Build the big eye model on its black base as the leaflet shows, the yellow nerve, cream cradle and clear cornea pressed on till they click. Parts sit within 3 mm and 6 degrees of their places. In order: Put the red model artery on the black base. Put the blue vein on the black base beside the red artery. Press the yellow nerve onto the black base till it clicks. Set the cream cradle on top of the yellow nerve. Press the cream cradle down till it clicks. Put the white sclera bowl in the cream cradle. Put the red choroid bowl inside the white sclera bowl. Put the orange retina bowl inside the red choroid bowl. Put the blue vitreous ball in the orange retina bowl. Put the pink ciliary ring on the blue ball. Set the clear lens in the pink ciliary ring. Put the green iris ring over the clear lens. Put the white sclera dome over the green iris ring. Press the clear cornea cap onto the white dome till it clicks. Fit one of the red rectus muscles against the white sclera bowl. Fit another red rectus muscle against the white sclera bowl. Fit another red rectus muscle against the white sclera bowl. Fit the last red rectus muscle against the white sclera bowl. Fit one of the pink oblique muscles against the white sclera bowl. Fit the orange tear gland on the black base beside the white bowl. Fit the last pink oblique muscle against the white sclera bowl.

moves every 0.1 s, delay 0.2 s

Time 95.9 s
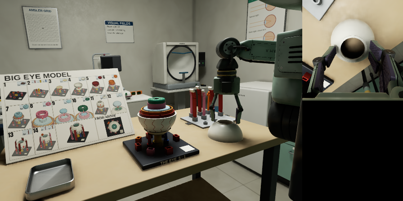C511 R566553418500600501594500466067e652506396

hold
hold
R500500500
R499494500500500500492
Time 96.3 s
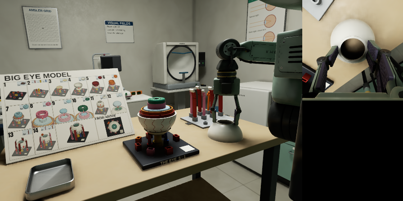C511 R565553418500600501594500465061e652506396

R498486499
R496480498
R492477497499499500500
R485470495
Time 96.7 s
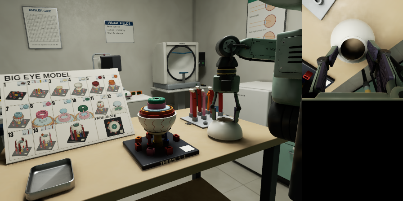C511 R565548418500600501594500465061e651504396

R477460493498498501500
R468453489498498501500
R462451487497497501500
R458451485497497501500e456472520
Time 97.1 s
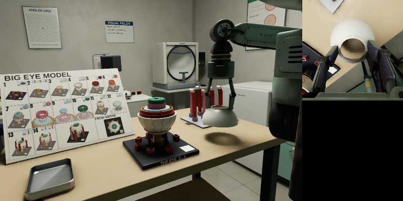C511 R554530414499600498595500468061e642494400

R457453485497497501500e452482526
R454456483497497501500e447485526
R451461482498496501500e442486524
R447469480499494501500e436492525
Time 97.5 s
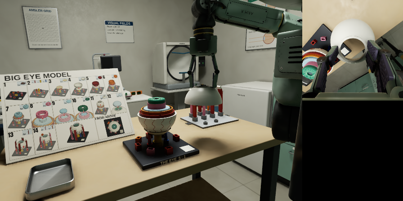C511 R536511409499600494596500472061e623484410

R444479478500493500500e433494521
R446491478501493500500e434500518
R455501481503493500500e447501510
R466506486504493501500e462499505
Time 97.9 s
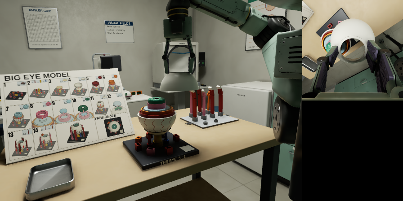C511 R514504401500600494598499481061e597481419

R476507490504494501500e476498501
R482507493503495501500e479504504
R487507495503496500500e479510507
R492505497e485509506
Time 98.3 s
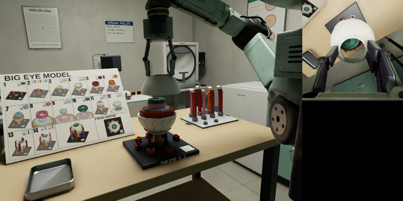C511 R505506397500600499599500489061e584481421

hold
hold
hold
R500508501
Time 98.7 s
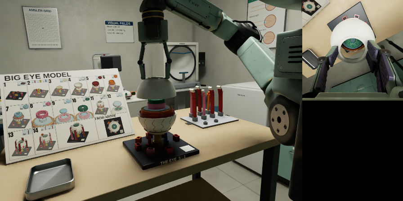C511 R503507396500600501600500491061e580483423

R500517501
R500525501
R500526500
R500522500
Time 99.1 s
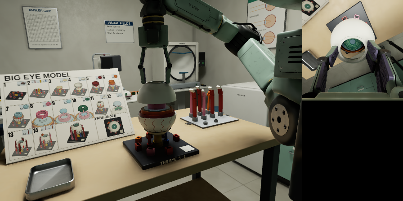C511 R503515397500600501600500491061e582485424

R500515500
R500511500
R500508500
hold
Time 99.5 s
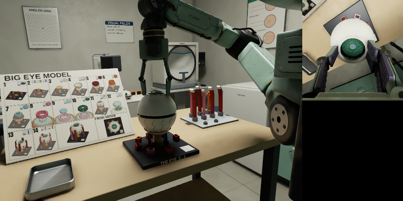C511 R503521397500600501600500491061e583488426

hold
R500501500500500500510
R500501500500500500509
hold
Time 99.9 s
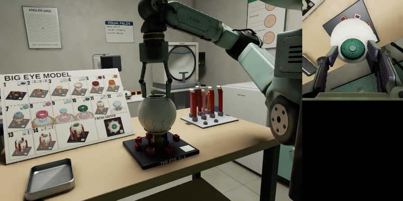C511 R503522396500600501600500491061e583489426

hold
hold
hold
R501491502
R503484505e501498499
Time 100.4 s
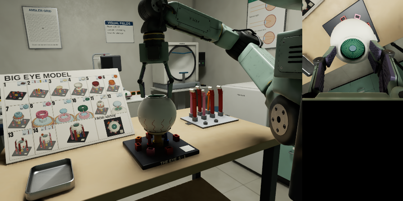C511 R503522396500600501600500491070e583489426

R506484509499500500500
R508490515
R514495525498500500500
R520498535
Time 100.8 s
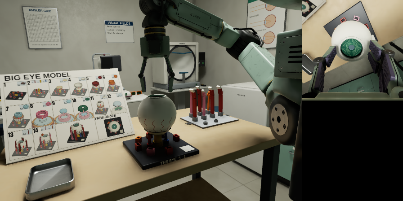C511 R505517400500600499600500491070e585489426

R527502547499499500500
R531505555e539511500
R534506560500498500500e540507496
R535505561501498500500e539499490
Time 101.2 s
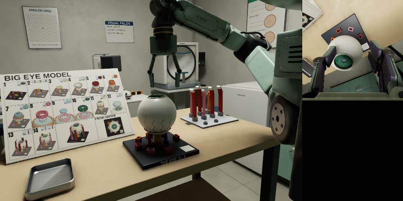C511 R514517414499600498600500492070e597494427

R534504560502498500500e531501492
R534504562502498499500e527498490
R533504561502498499500e521497491
R533504562502498499500
